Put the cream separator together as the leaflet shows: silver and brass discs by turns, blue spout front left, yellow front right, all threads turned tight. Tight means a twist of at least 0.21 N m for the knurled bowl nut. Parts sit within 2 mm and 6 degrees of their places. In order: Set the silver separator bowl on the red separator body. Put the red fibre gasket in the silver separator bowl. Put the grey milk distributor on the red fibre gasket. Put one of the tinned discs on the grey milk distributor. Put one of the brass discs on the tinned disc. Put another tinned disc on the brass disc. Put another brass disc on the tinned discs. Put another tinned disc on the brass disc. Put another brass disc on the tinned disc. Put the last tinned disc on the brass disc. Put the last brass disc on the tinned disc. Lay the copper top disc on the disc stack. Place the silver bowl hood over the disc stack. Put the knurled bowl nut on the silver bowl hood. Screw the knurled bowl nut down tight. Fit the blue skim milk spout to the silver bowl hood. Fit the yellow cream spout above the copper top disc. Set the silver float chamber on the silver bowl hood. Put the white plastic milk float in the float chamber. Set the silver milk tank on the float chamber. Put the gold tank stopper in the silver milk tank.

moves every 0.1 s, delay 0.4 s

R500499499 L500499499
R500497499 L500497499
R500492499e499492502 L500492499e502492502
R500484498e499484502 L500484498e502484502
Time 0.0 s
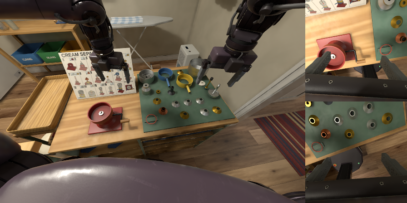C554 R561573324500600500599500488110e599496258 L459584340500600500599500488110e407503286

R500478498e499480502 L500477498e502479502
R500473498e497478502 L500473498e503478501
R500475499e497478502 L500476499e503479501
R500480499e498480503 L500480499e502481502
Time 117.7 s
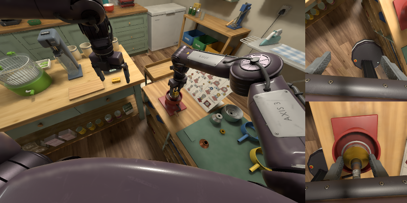C554 R541640370500600500589500546055e568546303 L459584340500600500599500488110e407504285

hold
hold
hold
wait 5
R501498497
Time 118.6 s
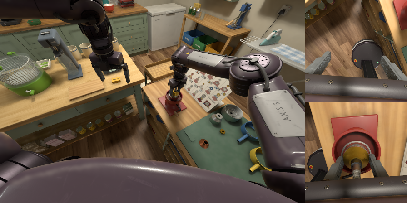C554 R541641370501600500589499546055e568547303 L459584340500600500599500488110e407504285

R502490496
R504482493
R511486482e523485494
R518496470
R525503460
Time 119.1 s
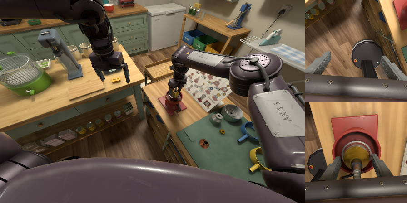C554 R541640370500600500589500546066e568546303 L459584340500600500599500488110e407504285

R528507455
R528509453
R527509453500500501505e540499476
R527509453
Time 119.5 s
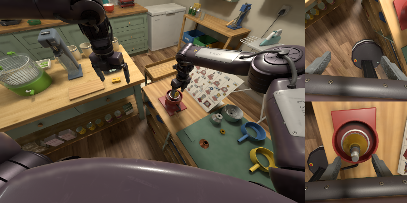C554 R545636363501600500589499546066e579541300 L459584340500600500599500488110e407504285

R528509453499500500500
R528509454
R528509454
R527509454
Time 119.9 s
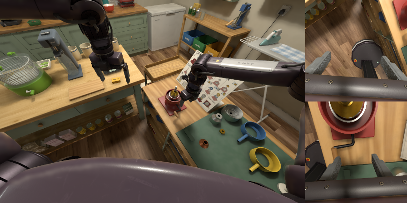C554 R557639343500600501589500546066e600539290 L459584340500600500599500488110e407504285

R527509453
R527509453
R527509454
R527509454
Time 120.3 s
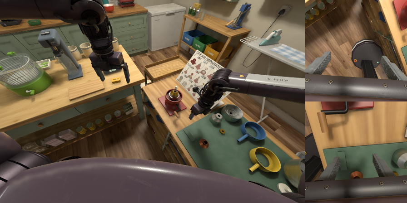C554 R569644323500600500589500546071e616541275 L459584340500600500599500488110e407504286

R527509454e516519443
R528509454e510519437
R527509454e504515436
R527509454e498511437
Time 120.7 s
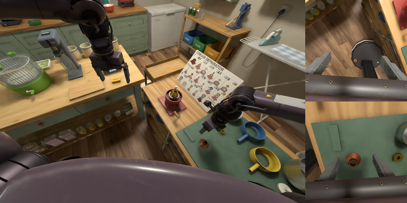C554 R581648303500600500589500546071e628546255 L459584340500600500599500488110e407504286

R527509453e491506437
R527509453e484504438
R527509454e479501443
R526509455e476497447
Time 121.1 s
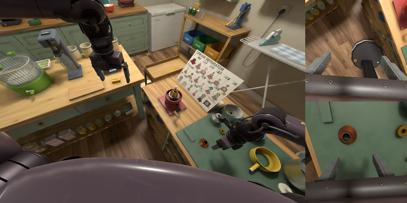C554 R594652283500600500589500546071e632554227 L459584340500600500599500488110e407504286

R527508454e473494452
R527509454e473492458
R526509456e474492467
R521507463
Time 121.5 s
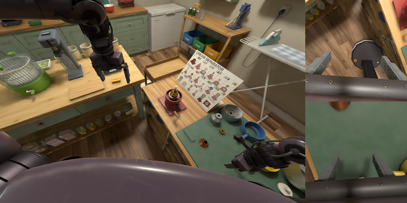C554 R606656263500600500589500546071e625556198 L459584341500600500599500488110e407504287

R516505472
R508502485
hold
R499499500
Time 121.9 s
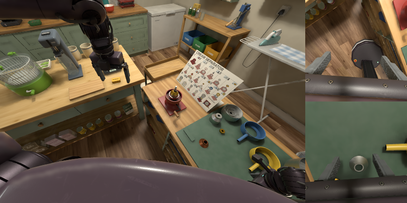C554 R618661243500600500589500546071e613553180 L459584341500600500599500488110e407504287

hold
R499499499
hold
R498499499
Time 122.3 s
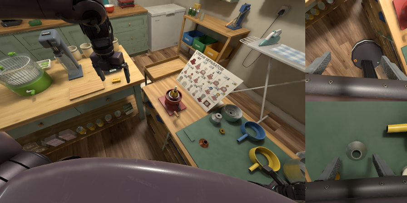C554 R623662235500600500589500546071e609551176 L459584341500600500599500488110e407504287

R497499500
hold
hold
hold
R500506499
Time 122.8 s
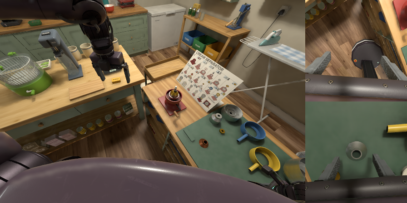C554 R623662235500600500589500546071e609550176 L459584341500600500599500488110e407504287

R501513500
R500516500e506508506
R499515499e505507504
R499512499e504506504
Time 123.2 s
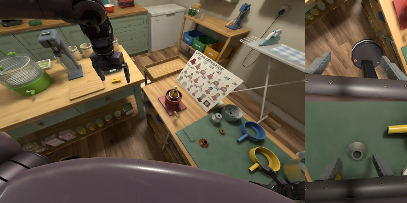C554 R622662236500600500589500546071e609550176 L459584341500600500599500488110e407504287

R499508499
R499504500
R499503499
hold
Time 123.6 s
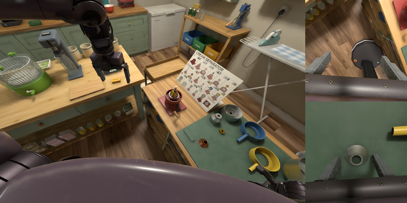C554 R622670235500600500589500546071e611553178 L459584341500600500599500488110e407504287

R499500499
R499500499
R499500499500500500476
hold
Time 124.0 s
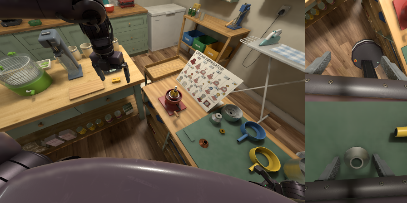C554 R623672236500600500589500546071e612554179 L459584341500600500599500488110e407504287

hold
hold
R499500499
hold
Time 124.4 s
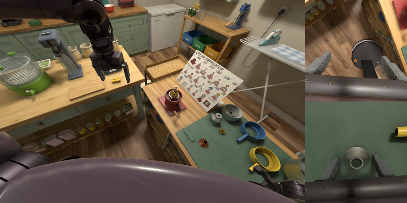C554 R623672236500600500589500546071e612554179 L459584341500600500599500488110e407504287

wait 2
R497490503
R493481509
R486480521
R478482533e516505517
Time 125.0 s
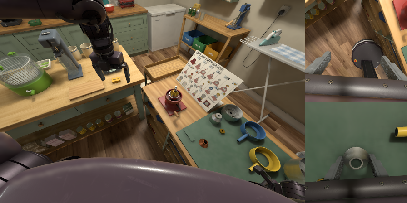C554 R623672236500600500589500546056e612554179 L459584341500600500599500488110e407504287

R474483541e521511528
R473483544
R473483543
R473483543e527498552
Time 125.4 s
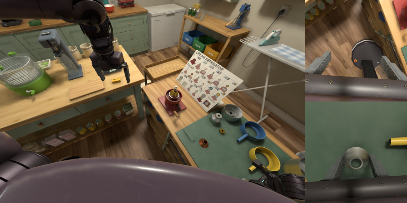C554 R618665243500600500589500546056e613553180 L459584341500600500599500488110e407504287

R471483543e524495560
R471483543
R471483543
R472482544
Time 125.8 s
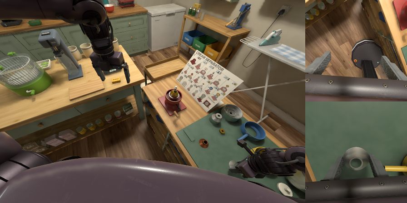C554 R607658262500600500589500546056e624557195 L459584341500600500599500488110e407504287

R472482543
R472483543e495488561 Le500500501
R473483543e489485560
R473482543
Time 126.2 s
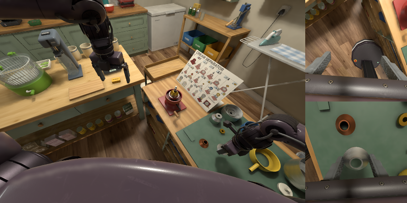C554 R594651281500600500589500546056e632554221 L459584341500600500599500488110e407504286

R472483543
R472483543e477488549
R472483543e473482546
R473482543e469478543
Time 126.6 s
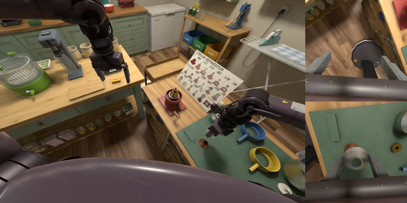C554 R583643301500600499589500546056e630550248 L459584340500600500599500488110e407504286

R473482543e466482540
R472483543e463483537
R473483543e461483533
R474482543501499500500e460488530
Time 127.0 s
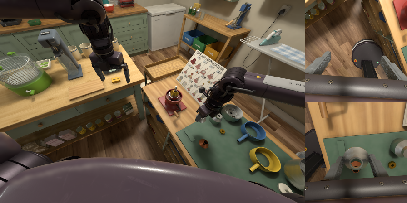C554 R570636321500600499589500546056e621543269 L459584340500600500599500488110e407504286

R473483543e457494529
R473484542e454497527
R473485543e449500525
R474487542e444503523
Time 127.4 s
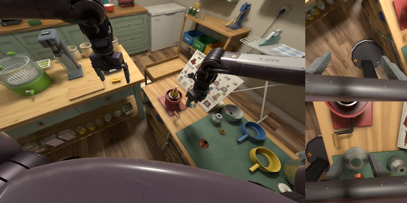C554 R559628340500600499589500546056e605535285 L459584340500600500599500488110e407504286

R478493535
R484498526
R493501513
hold
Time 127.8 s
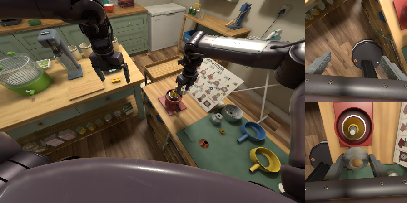C554 R547622360500600499588500547056e585532296 L459584340500600500599500488110e407504285

hold
hold
hold
hold
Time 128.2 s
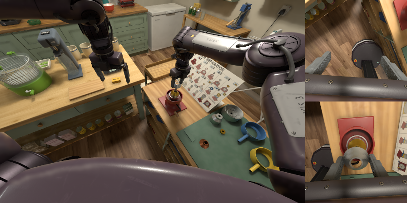C554 R541621370500600500588500547056e569535301 L459584340500600500599500488110e408504285

hold
R502500497
R502500497
hold
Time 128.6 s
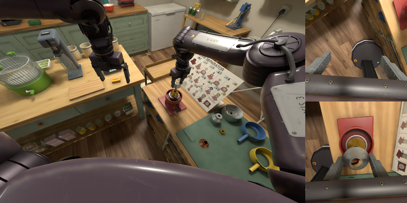C554 R541621370500600500588500547056e569535302 L459584340500600500599500488110e407504285

hold
hold
R501503498
R501507498
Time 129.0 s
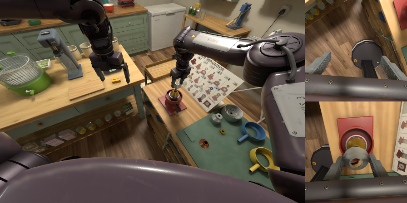C554 R541621370500600500588500547056e569535301 L459584340500600500599500488110e407504285

R501516498
R501523499
R501521499
R501515498
R501512497
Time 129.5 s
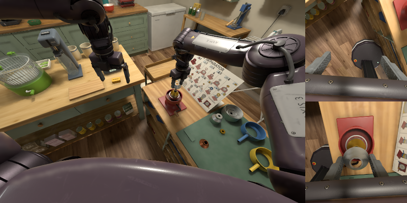C554 R541623370500600500588500547056e569536302 L459584340500600500599500488110e407504285

R501511498
R501511498
R501511498
R501509498
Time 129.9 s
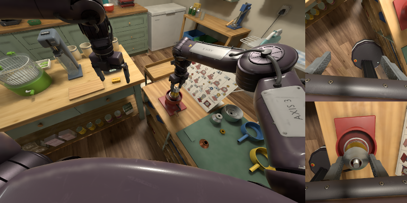C554 R541632370500600500588500547056e569541303 L459584340500600500599500488110e407504285

R500506498
R500503498
R501501498
hold
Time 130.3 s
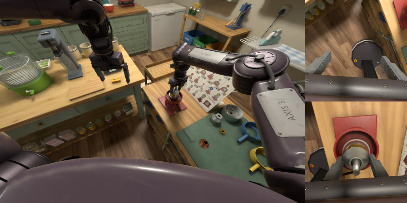C554 R541637370500600500588500547056e568545303 L459584340500600500599500488110e407504285

hold
hold
hold
R502499498
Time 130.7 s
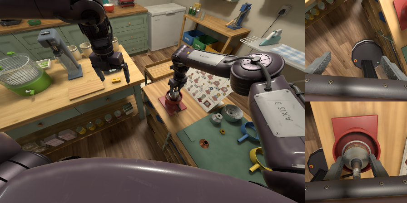C554 R541640370500600500588500547056e568546303 L459584340500600500599500488110e407504285

hold
hold
hold
R501499498500500500511
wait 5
R501494497
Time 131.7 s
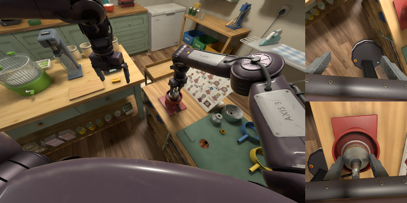C554 R541639370500600500588500547056e568546303 L459584340500600500599500488110e407504285

R502485495
R506484488
R511492476e526487493
R516500465e537491489
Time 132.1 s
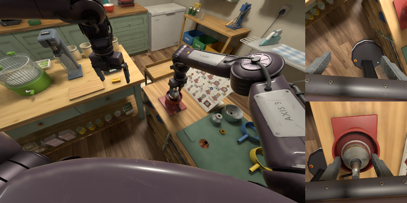C554 R541639370500600500588500547067e568546303 L459584340500600500599500488110e407504285

R520505456e543495485
R521507451
R521507451
R521508451499500500505
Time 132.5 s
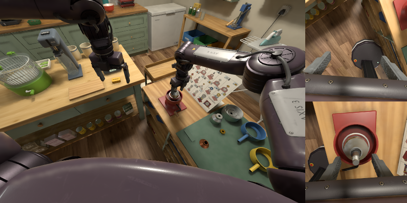C554 R544635365500600500588500547067e576541301 L459584340500600500599500488110e407504285

R521509451
R521509451
R521508451e530502472
R521507452e527502471
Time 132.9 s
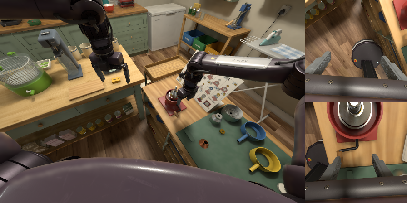C554 R552638345500600501588500547067e596539292 L459584340500600500599500488110e407504286

R521508452e527505468
R521509451e525507466
R521508451500500500500e525509461
R521507452
